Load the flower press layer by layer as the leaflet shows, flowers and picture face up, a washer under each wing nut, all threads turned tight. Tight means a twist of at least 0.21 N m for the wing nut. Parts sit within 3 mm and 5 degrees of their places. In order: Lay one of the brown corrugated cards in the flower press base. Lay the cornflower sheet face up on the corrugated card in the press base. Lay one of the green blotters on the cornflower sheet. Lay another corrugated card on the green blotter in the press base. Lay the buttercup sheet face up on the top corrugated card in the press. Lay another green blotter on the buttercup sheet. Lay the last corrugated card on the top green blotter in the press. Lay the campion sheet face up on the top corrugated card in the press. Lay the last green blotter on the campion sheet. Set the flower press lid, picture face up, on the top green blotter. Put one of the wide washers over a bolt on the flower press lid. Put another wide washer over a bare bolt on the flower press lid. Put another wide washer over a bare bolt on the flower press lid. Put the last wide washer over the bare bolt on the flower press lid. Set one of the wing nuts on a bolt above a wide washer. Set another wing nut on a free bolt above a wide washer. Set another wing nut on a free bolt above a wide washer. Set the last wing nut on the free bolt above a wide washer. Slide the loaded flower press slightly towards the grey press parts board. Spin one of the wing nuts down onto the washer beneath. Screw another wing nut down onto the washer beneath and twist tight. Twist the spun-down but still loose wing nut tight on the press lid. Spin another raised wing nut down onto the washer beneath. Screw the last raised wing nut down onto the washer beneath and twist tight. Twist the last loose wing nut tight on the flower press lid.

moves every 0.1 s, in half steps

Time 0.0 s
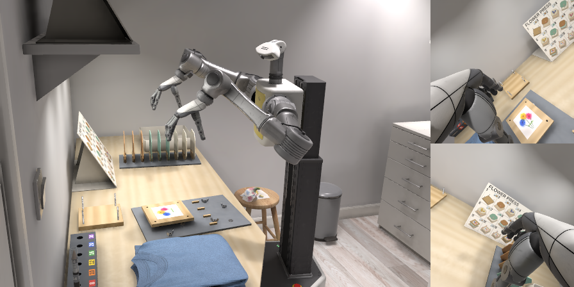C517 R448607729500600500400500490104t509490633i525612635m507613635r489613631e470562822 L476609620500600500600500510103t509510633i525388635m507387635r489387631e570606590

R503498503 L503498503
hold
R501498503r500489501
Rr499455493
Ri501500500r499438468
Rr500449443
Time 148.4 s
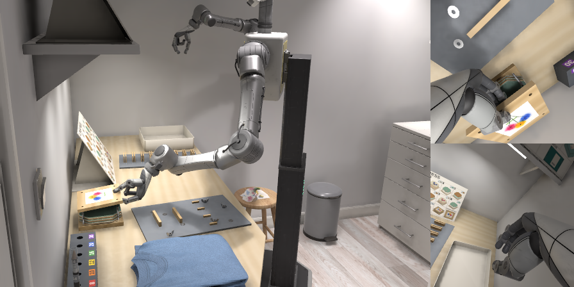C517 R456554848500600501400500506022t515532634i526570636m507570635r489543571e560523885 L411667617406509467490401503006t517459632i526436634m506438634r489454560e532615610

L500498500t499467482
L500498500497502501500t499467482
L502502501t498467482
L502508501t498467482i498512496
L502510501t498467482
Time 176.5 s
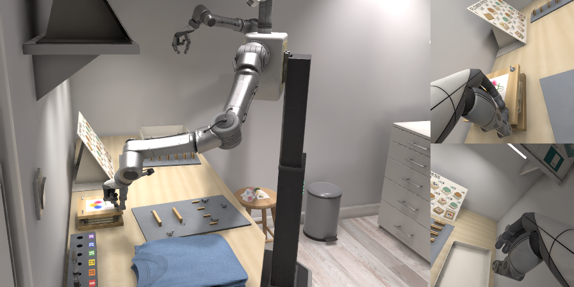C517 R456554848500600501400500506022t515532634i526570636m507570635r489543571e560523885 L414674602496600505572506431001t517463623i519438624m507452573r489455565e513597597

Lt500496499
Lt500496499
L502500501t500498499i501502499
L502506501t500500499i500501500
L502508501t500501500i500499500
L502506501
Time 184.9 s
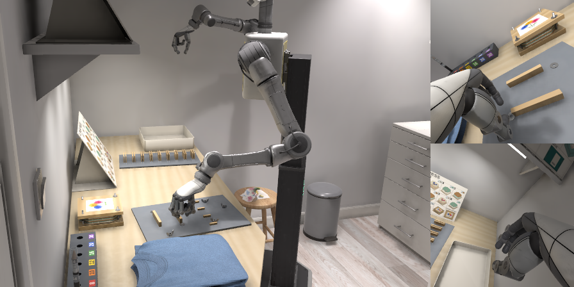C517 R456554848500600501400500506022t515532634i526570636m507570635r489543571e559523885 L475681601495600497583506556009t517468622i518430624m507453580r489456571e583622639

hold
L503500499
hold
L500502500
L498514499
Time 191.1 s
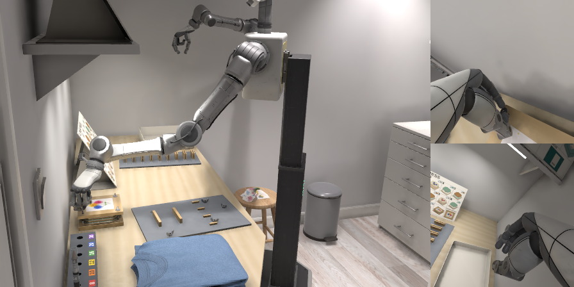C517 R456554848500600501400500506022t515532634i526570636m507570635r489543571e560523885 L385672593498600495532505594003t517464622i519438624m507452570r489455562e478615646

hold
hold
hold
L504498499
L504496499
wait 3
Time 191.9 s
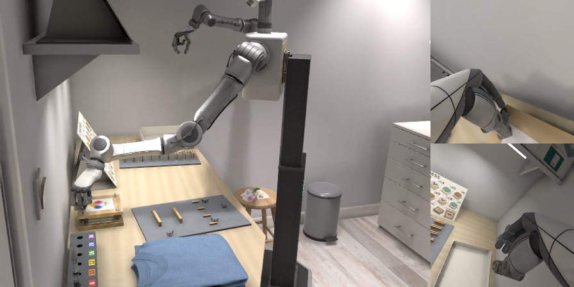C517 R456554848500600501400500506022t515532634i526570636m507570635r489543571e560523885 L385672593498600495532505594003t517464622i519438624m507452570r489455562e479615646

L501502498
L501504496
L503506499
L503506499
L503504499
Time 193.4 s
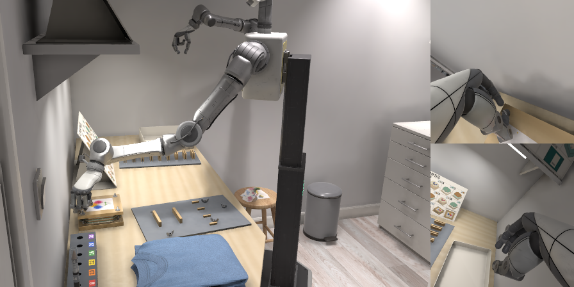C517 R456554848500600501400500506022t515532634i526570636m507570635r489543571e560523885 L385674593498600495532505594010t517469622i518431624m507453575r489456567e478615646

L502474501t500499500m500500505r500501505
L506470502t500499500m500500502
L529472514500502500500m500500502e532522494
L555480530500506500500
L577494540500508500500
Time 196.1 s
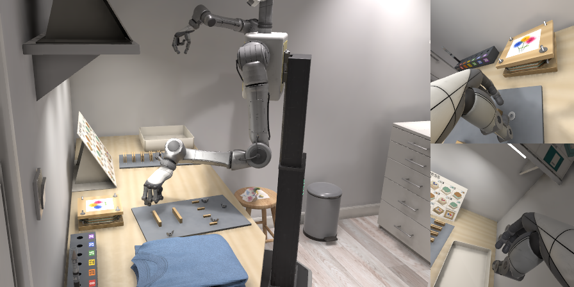C517 R456554848500600501400500506022t515532634i526570636m507570635r489543571e559523885 L444681626496600494554507584010t517468622i518430624m507453580r489457571e548636648

L501498498
L501498498
hold
L501508498
L499520497
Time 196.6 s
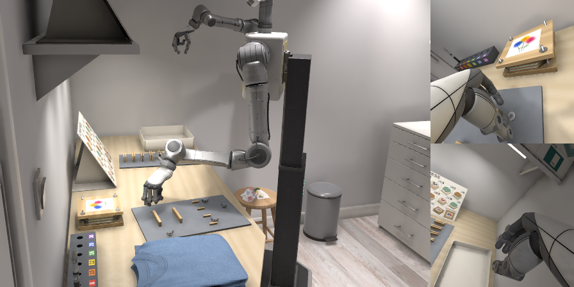C517 R456554848500600501400500506022t515532634i526570636m507570635r489543571e559523885 L444682625496600494554507584010t517468622i518430624m507453580r489457571e548636648

L497528497
L499526497
L501522498
L503518499502500501500
L503512499
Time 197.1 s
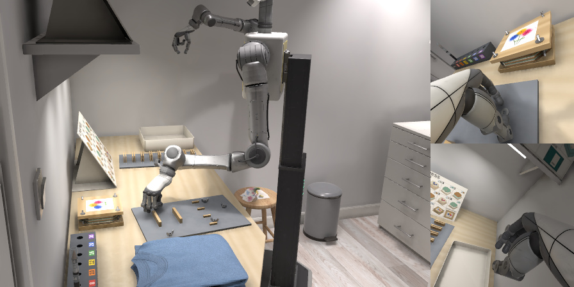C517 R456554848500600501400500506022t515532634i526570636m507570635r489543571e559523885 L443688625496600495554506584010t517468622i518430624m507453580r489457571e547636649

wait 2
L501502498
hold
Lt500497501i500504500
Lt501496501i501506500
hold
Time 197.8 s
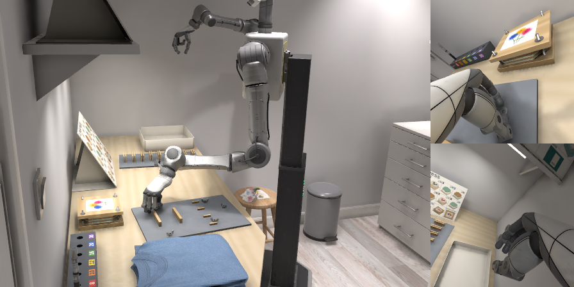C517 R456554848500600501400500506022t515532634i526570636m507570635r489543571e559523885 L443689625496600495554506584007t517467622i518433624m507453580r489457571e547636650

Lt501495500i501506500
Lt501495500i500506500
Lt501495500i500506500
Lt500498499i500502499
R501498496 Lt501494498i501505497m500500498r500499498
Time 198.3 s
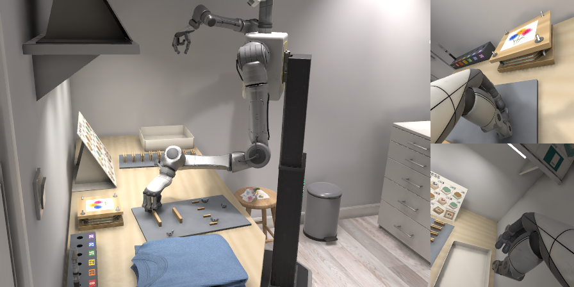C517 R456554848500600501400500506022t515532634i526570636m507570635r489543571e559523885 L443689625496600495554506584002t517464623i519438625m507453580r489457571e547636649

L503500499m500500496r500500497
L503492499i501506497r500500497
L501482498i501505497m500500497r500500497
L501478498t501495498i501504498m500500497r500500497
L499460497m500500497r500499498e493498489
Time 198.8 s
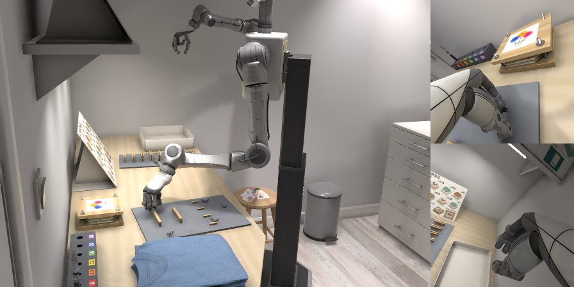C517 R456554848500600501400500506022t515532634i526570636m507570635r489543571e559523885 L443686625496600495554506584002t517464623i519438624m507453575r489456566e547636649

L494428498e486498485
L473422499500498500500t500496499e459500490
L440444496501494498500e422502498
L412468496501490498500e395500503
L398480496498490499500
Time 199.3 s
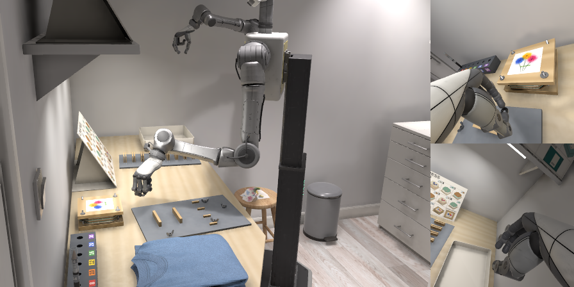C517 R456554848500600501400500506022t515532634i526570636m507570635r489543571e559523885 L434671625497600495552506585002t517464623i519437624m507453573r489455565e533636647

L394484494498490499500
L395484497500488500500
L397484497499488502500t500495498
L396484495499490502500i500505498r500500499e388464511
L398484496499490502500t501494498m500499499e390456510
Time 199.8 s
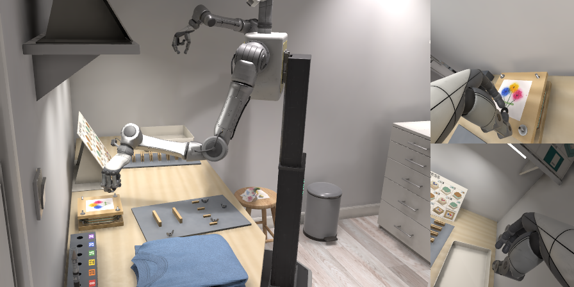C517 R456554848500600501400500506022t515532634i526570636m507570635r489543571e560523885 L402667624498600495542506591002t517464623i519437624m507453573r489455565e501630651

L395484497499490502500i501506497m500499498r500499498
L401492497499490502500t500494498r500499498
L414504497499490502500t500494498m500500498
L439508498499492502500t500494498
L473504497
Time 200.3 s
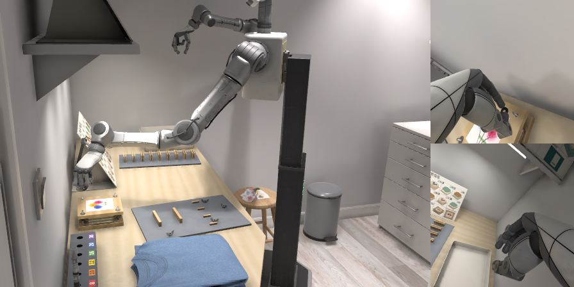C517 R455554848500600501400500506022t515532634i526570636m507570635r489543571e560523885 L377666623499600494533506594002t517464622i519437624m507452570r489454563e475615657

hold
Lt500495498
Lt500496499i501505498m500500501
Lt500496499m500500502r500500501
L500500500t500496499m500500503r500501502
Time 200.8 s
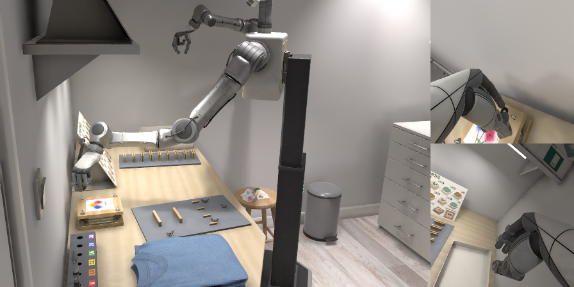C517 R456554848500600501400500506022t515532634i526570636m507570635r489543571e560523885 L376667623498600494533506594002t517464623i519437624m507452570r489455563e475615657

L499508502t500496499
L499524504499500502500
L499528504
L501520498
L503508497
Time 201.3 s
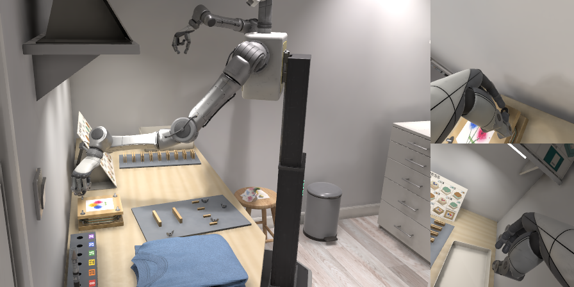C517 R456554848500600501400500506022t515532634i526570636m507570635r489543571e560523885 L375672624497600494533507594003t517464623i519437624m507452573r489455564e474614658

hold
hold
hold
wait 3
L504500495500498500500
L505504493
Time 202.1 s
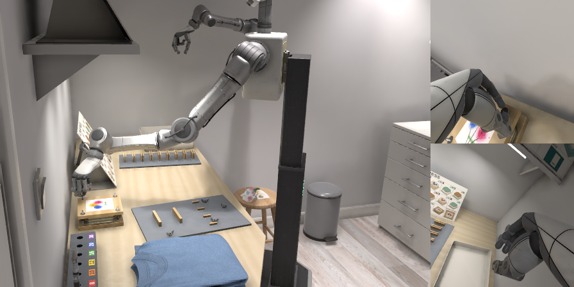C517 R456554848500600501400500506022t515532634i526570636m507570635r489543571e560523885 L376672623497600494532507595003t517464623i519437624m507452573r489455564e474615658

L504506495
L503506499
L503504499
hold
hold
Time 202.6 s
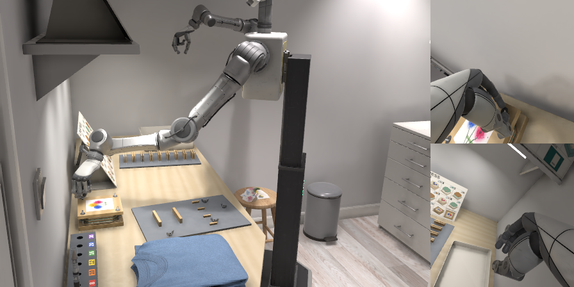C517 R456554848500600501400500506022t515532634i526570636m507570635r489543571e560523885 L376674623498600494532507595003t517464623i519438624m507452573r489455564e474614658

L503502499t500497499i500503499
L503508499t500499500i500501500
L502508501t500501500i500499500
hold
L503498499t500502500i500498500
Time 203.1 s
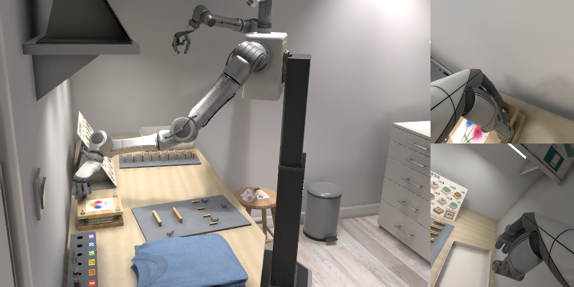C517 R456554848500600501400500506022t515532634i526570636m507570635r489543571e560523885 L376676623497600494532507595004t517465623i519437624m507452573r489455564e473614658

L503492499t499504500i499495500m500501503r500501503
L503484499t499505499i499494499m500501505r500501505
L503480499t499502499m500500505r500501505
L503474499
L507470498500502500500m499500502r500500502
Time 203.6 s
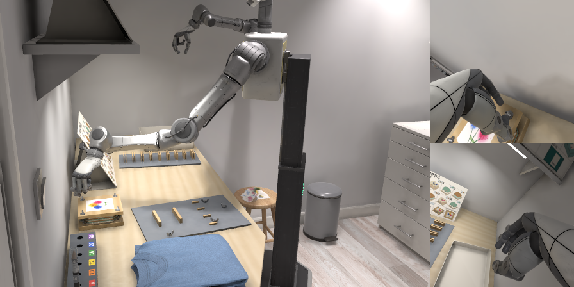C517 R456554848500600501400500506022t515532634i526570636m507570635r489543571e560523885 L376671623497600494532507594010t517468622i518430624m507453578r489457570e474615657

L535470498500514500500
L565472497500528500500m500500501
L580474496500534500500m500500501e597552454
L575476497500532500500
L547486498501520498500
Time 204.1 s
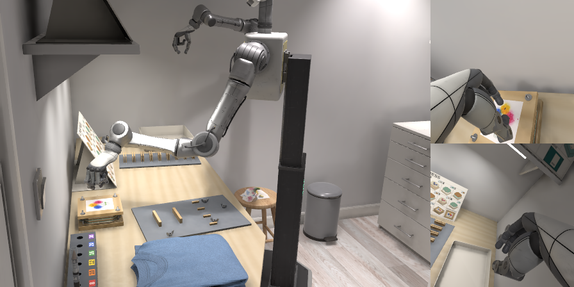C517 R456554848500600501400500506022t515532634i526570636m507570635r489543571e560523885 L391664622495600494552508585010t517468622i518430624m507453580r489457571e495626648

L518496498501508498500
hold
hold
hold
hold
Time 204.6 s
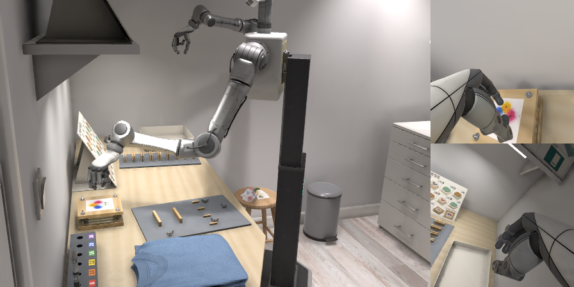C517 R455554848500600501400500506022t515532634i526570636m507570635r489543571e560523885 L393664622496600494555507583010t517468622i518430624m507453580r489457571e497627647

hold
hold
Lt500501501i500498502
Lt498507507i498489508
Lt495522512i497474512
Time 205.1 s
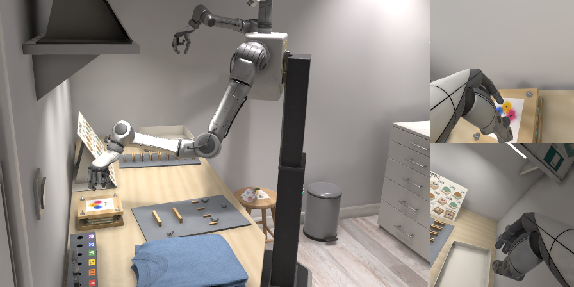C517 R455554848500600501400500506022t515532634i526570636m507570635r489543571e560523885 L393664622496600494555507583019t515473627i517422630m507453580r489457571e497627647

Lt494534510i499469509
L503498499t495531503i501475502
Li501485498
Lt499509498
hold
hold
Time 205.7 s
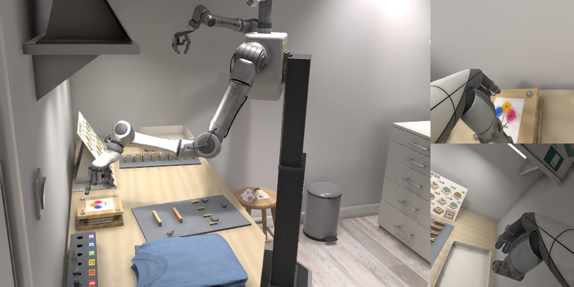C517 R456554848500600501400500506022t515532634i526570636m507570635r489543571e560523885 L393664622496600494555507583072t509510633i516390635m506453580r489457571e497627647

L535502479500522500500t501494501i500503501
L567506456501544498500t502490501i500506501
L581506446501550498500t502488500i500509500
L580504448503552499500t502490500i500510500e604486410
L580506448503552499500t502490500i500509499e602472403
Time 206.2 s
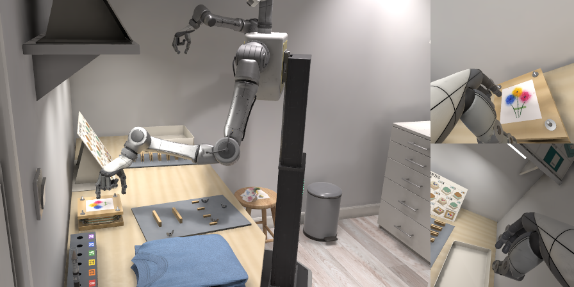C517 R456553848500600501400500506022t515532634i526570636m507570635r489543571e560523885 L408665613496600495581506559053t511497634i516401636m506453580r489457571e519627631

L578508449501552498500t502490500i500509499
L578508449501552498500t502490500i500509500
L579506450503552497500t502490500i500510500
L579504450503552497500t502490500i500511500
L580504448503552499500t502492500i500511500
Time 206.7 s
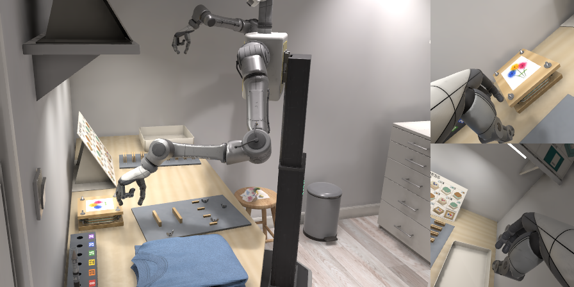C517 R456554848500600501400500506022t515532634i526570636m507570635r489543571e559523885 L429668599497600497599503514029t513481634i516417635m506453580r489457571e543612606

L580506448503552499500t501493500i500510500
L578506449503552499500t501494500i500510500
L577506451501552496500t501492500i500510500
L578506447501552496500t502491500i500505500e492376440
L578506447501550496500t500498500i500501500e501436473
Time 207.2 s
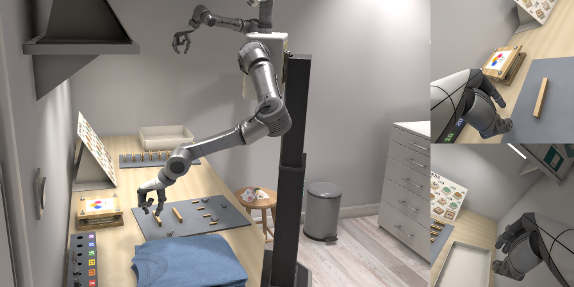C517 R456554848500600501400500506022t515532634i526570636m507570635r489543571e559523885 L448670587498600499595501470012t515471634i517431636m507453580r489457571e551579585

L574508454501550496500t500492498i501512497m500500499r500500499e508488496
L557524465501552496500t500501500i500502500m500500501r500500501
L536538477503548499500t500498501m500500501
L518530491503530499500t500490497i501509497m500500499r500500499
L507512498501512498500t500501500i500499500m500500499r500500499
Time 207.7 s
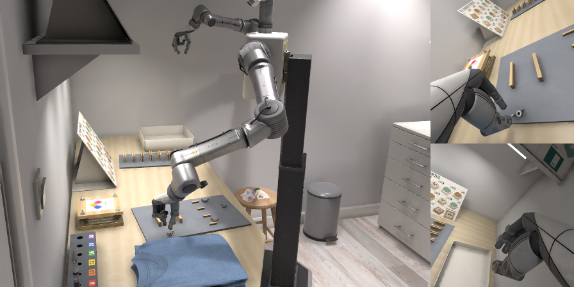C517 R456554848500600501400500506022t515532634i526570636m507570635r489543571e559523885 L463677577499600500573501431001t516463633i517438634m507453580r489457571e549583586

Lt499500500i500499500
Lt499504502i499493502m500500501r500500501
hold
hold
hold
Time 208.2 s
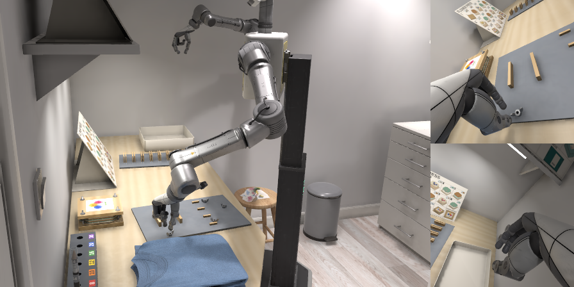C517 R456554848500600501400500506022t515532634i526570636m507570635r489543571e559523885 L463677577500600500572500430005t516465634i517435635m507453580r489457571e548583586

hold
L499498502
hold
L501498503
hold
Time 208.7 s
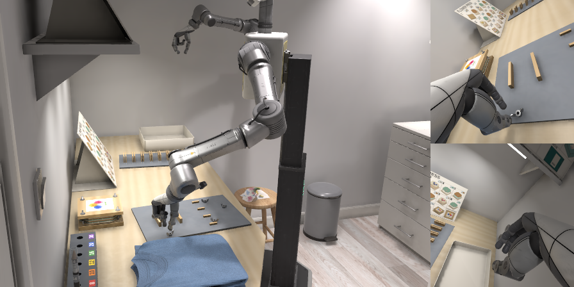C517 R456554848500600501400500506022t515532634i526570636m507570635r489543571e559523885 L463677578500600500572500430005t516465634i517435635m507453581r489457571e548583586

hold
L504510501500502500500
L503524503
L501526503
L502520501
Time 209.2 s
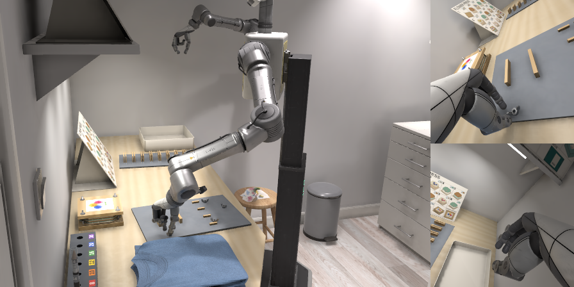C517 R456554848500600501400500506022t515532634i526570636m507570635r489543571e559523885 L463682578500600500571500430005t516465634i517435635m507453581r489457571e547587588

L502516501500502500500
L502514501
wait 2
L502498501
hold
Lt501497500i500501500
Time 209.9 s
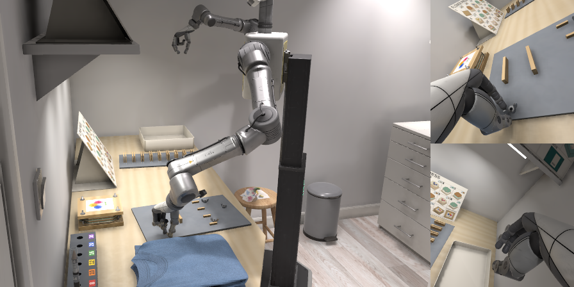C517 R456554848500600501400500506022t515532634i526570636m507570635r489543571e559523885 L463685578500600500571500429005t516465634i517435635m507453581r489457571e545589589

Lt501494500i500504500
L502500501
Lt501495500i501504500
Lt501496500i501504500
Lt501496500i501504500
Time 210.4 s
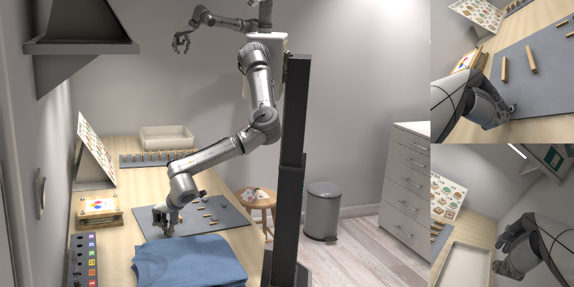C517 R456554848500600501400500506022t515532634i526570636m507570635r489543571e559523885 L463685578500600500571500429000t517458635i518440636m507453580r489457571e545589589

Lt501496500i500505500
Lt500496499i500504499m500500499
Lt501491496i501509496m500500497r500500497
Lt501486494i502513494m500500496
Lt501486494r500500497
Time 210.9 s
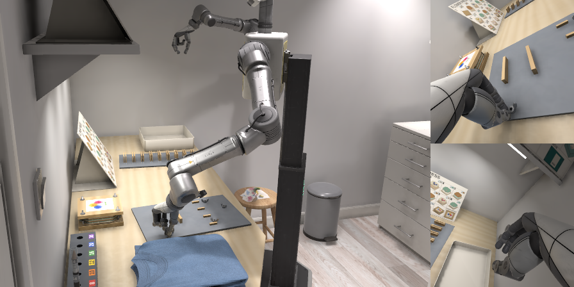C517 R456554848500600501400500506022t515532634i526570636m507570635r489543571e559523885 L463685578500600500571500429000t518456634i518442635m507453578r489457569e545589589

L502490501t501486495i502513495m500500497r500500497
L502482501t501487496m500500497r500500497
L502478501t501487496m500500497r500500497
L501472503500498500500t501487495m500500497r500499497
L490452503500492500500t501487495m500500497r500499497e510464482
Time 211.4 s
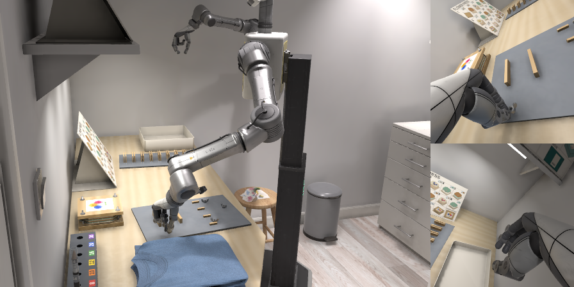C517 R456554848500600501400500506022t515532634i526570636m507570635r489543571e559523885 L463681578500600500571500430000t518455634i518442635m507453573r489456564e547586588

L477436505499486502500t501487495m500500497r500499497e510452478
L454448509501472503500t501487495m500500497e497464484
L431470514501460504500t501487495m500499497r500499498
L418480516501452504500t500487495i502514494
L416484517500450506500t500487495r500498499
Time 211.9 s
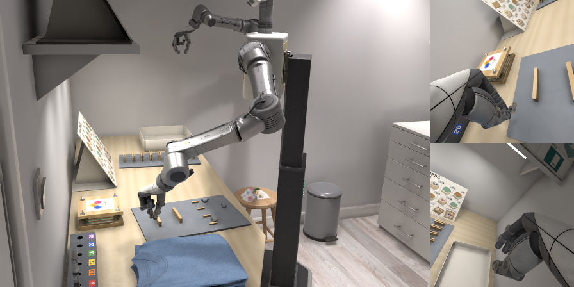C517 R456554848500600501400500506022t515532634i526570636m507570635r489543571e559523885 L448670580499600500588501453000t518455634i518442635m507452569r489455561e544577584

L416484517500450506500t500487495e472518507
L415482519500450506500t500487495i502513495e482564527
L415484519499450508500t500487495m500500499
L416484517497448508500t500487495
L416484517498448506500t500487496
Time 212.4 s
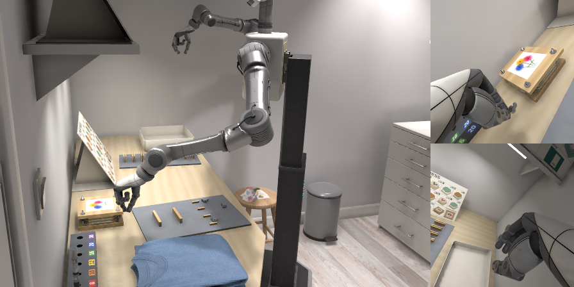C517 R456554848500600501400500506022t515532634i526570636m507570635r489543571e559523885 L425666585494600499600505498000t518455634i518442635m507451568r489453560e537594592

L415486519498448506500t500487496
L413488518498450506500t500487495
L414486516496450505500t500487495
L416486517496448505500t500487495i503514495
L419488518498448506500t500487495
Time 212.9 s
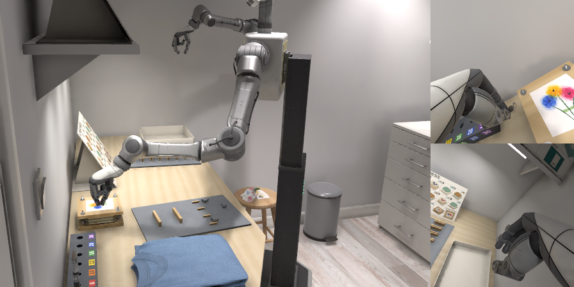C517 R455554848500600501400500506022t515532634i526570636m507570635r489543571e559523885 L401662588492600495589510544000t518455634i518441635m507451568r489453560e516614612

L426498516499450504500t500487495
L442510513497454503500t500487495i501514494
L467510509497470501500t500488495
L490504505t500487495
Lt500487495
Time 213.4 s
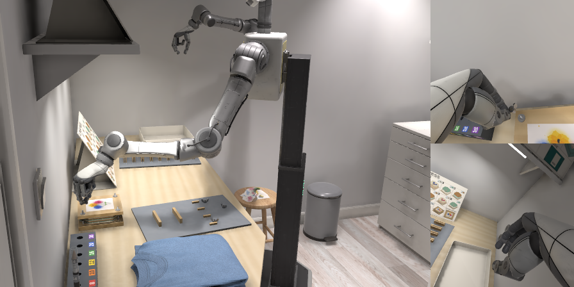C517 R455554848500600501400500506022t515532634i526570636m507570635r489543571e560523885 L388663591491599492570512570000t517456634i518442635m507452567r489453560e498617626

Lt500486495
Lt500486495
Lt500487495
L499502502t500487495
L501514504501500503500t500487495
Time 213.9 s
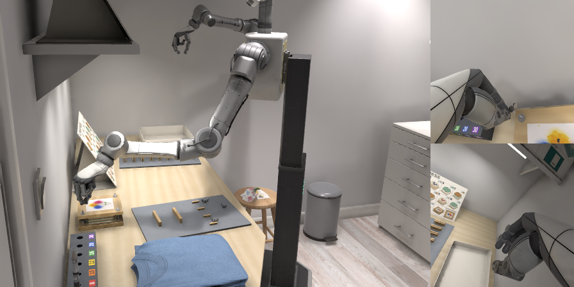C517 R456554848500600501400500506022t515532634i526570636m507570635r489543571e560523885 L388663591491599492571512570000t517456634i518442635m507452567r489453560e498617627

L504528508t500486495
L503526503501502503500t500486495
L501514498t500487495
Lt500487495
Lt500486495
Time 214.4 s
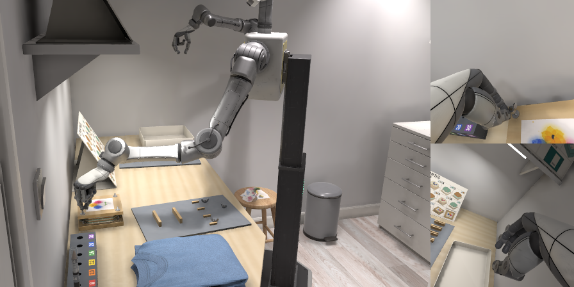C517 R456554848500600501400500506022t515532634i526570636m507570635r489543571e560523885 L387668592490599493571512569000t517456634i518442635m507452567r489453560e498619628

Lt500486495
Lt500487495
Lt500487495
Lt500486495
L503498499t500486495
Lt499487495
L503498499t499487495
Lt499486495
Lt499486495
Lt499486495
L503500499t499486495
L503502497501500498500t499486495
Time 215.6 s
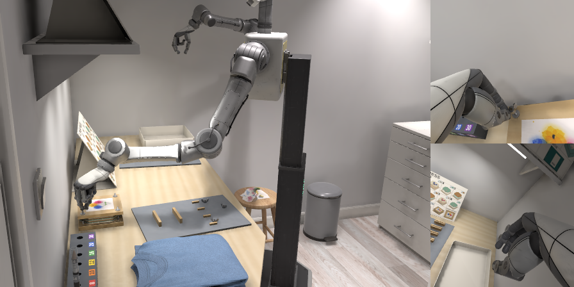C517 R456554848500600501400500506022t515532634i526570636m507570635r489543571e560523885 L388669591490599493571512569000t517456634i518442635m507452567r489453560e498619628

L503504497t499486495
L503506499t499486495
L502508501t499486495
L502506501t499487495
L502504501t499487495
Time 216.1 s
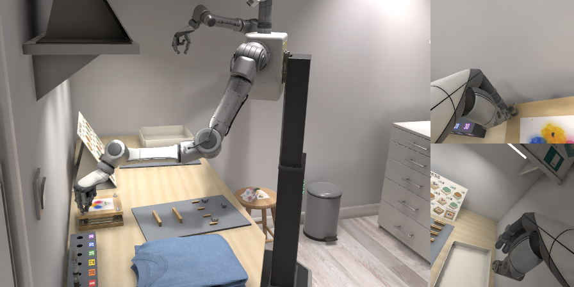C517 R456554848500600501400500506022t515532634i526570636m507570635r489543571e560523885 L388671591491599493571512569000t517456634i518442635m507452567r489453560e498619629

Lt499487495
Lt499487495
Lt499487496
Lt499487496
Lt499493498i501507498
Lt500500499i500501500
L503498499t500501500i500499500
L503498499
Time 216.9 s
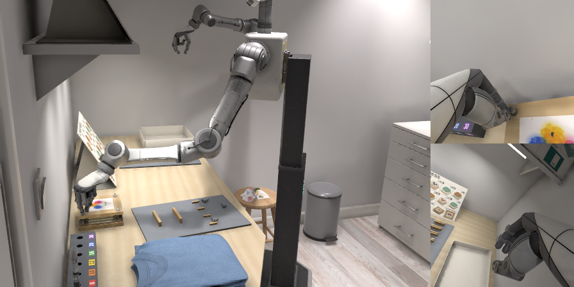C517 R456554848500600501400500506022t515532634i526570636m507570635r489543571e560523885 L388671591491599493571512569000t517456634i517440636m507452567r489453560e498619629

L503496499t500501500
Li500499499
L502490501t499505499i499495499m500500501
L502482501t499507500i499493500m500500502r500502505
L502472501m500501508
L502464501i500498501m500501505r500501506
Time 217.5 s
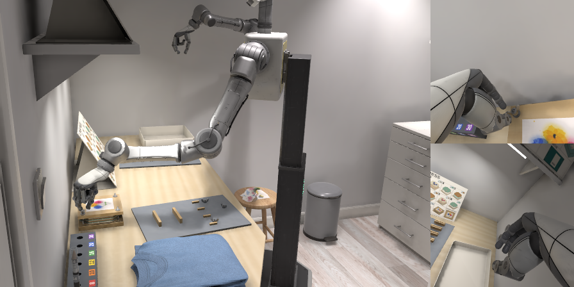C517 R456554848500600501400500506022t515532634i526570636m507570635r489543571e560523885 L388668591491599493571512569003t516463634i517434635m507452569r489455563e498618628

L522470510500510500500m500501507r500501506e527498478
L560488530501530498500i500501500m500500506r500501505
L586500543499544497500r500501503
L597504549499550497500
L596506551501550496500
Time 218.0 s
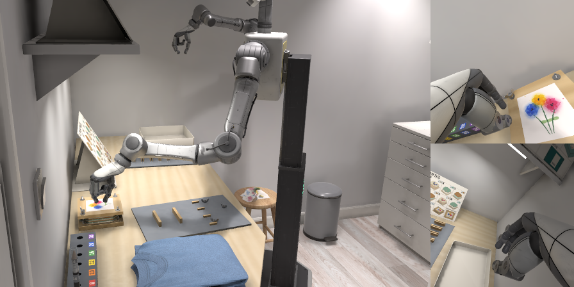C517 R456554848500600501400500506022t515532634i526570636m507570635r489543571e560523885 L404664600490599494588512547005t516465634i517434636m507453579r489456571e519620618

L593508550501550496500m500500501r500500501
L593508550501550496500
L593508550501550496500
L595506551501550496500
L595506549501550496500
